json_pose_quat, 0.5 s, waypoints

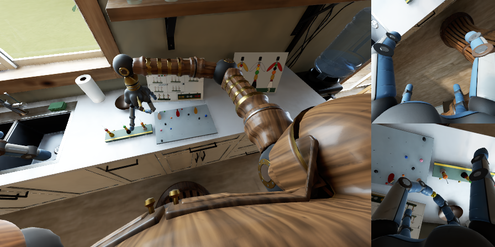R 602 68 179, -1 0 -100, 64 77 -1, 9, tips 0 -15 162, 127 0 173, 0 14 162, -116 0 177. L 265 361 484, 0 0 -100, 15 -99 0, 195, tips 0 110 179, 110 0 179, 0 -110 179, -110 0 179. Base. Camera 102 -18 748, 52 -17 -84, -30 -95 0
{"right": {"position": [0.602, 0.068, 0.179], "rotation": [0.002, -0.340, -0.941, 0.003], "gripper": 0.009, "thumb": [0.000, -0.015, 0.162], "index": [0.127, 0.000, 0.173], "middle": [0.000, 0.014, 0.162], "ring": [-0.116, 0.000, 0.177]}, "left": {"position": [0.265, 0.361, 0.484], "rotation": [0.000, -0.997, -0.073, 0.000], "gripper": 0.195, "thumb": [0.000, 0.110, 0.179], "index": [0.110, 0.000, 0.179], "middle": [0.000, -0.110, 0.179], "ring": [-0.110, 0.000, 0.179]}, "base": [0.000, 0.000, 0.000]}

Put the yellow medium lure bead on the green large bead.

{"right": {"position": [0.596, 0.214, 0.166], "rotation": [0.000, -0.543, -0.840, 0.002], "gripper": 0.000, "thumb": [0.000, -0.012, 0.160], "index": [0.129, 0.000, 0.171], "middle": [0.001, 0.009, 0.159], "ring": [-0.116, 0.000, 0.176]}, "left": {"rotation": [-0.001, -0.997, -0.073, 0.001]}}
